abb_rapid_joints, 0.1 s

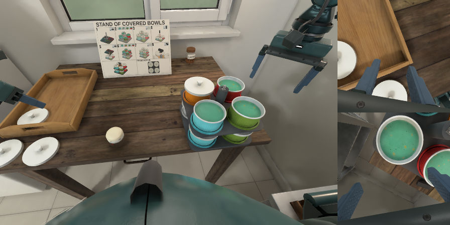R joints 97 69 -77 103 -82 109 -99, 419 -360 247, 0 0 -100, 70 71 0, 110. L joints 90 78 -88 96 -83 68 -15, 501 408 161, 36 -22 -90, -53 -85 0, 45. Torso joints 320. Base. Camera 108 -9 487, 67 -7 -74, -11 -99 0
T_ROB_R: MoveAbsJ [97.2,68.7,-76.6,103.0,-82.3,108.9,-99.3], vmax, fine, tool0;
T_ROB_R: g_MoveTo 110.0;
T_ROB_L: MoveAbsJ [90.4,77.9,-87.8,95.8,-83.4,68.1,-15.0], vmax, fine, tool0;
T_ROB_L: g_MoveTo 45.4;
Set_torso [319.8];
Set_base [0.0,0.0,0.0];

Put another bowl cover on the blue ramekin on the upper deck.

T_ROB_L: MoveAbsJ [86.5,81.3,-87.3,87.3,-73.2,70.5,-44.5], vmax, fine, tool0;
Set_base [-0.1,0.1,0.0];
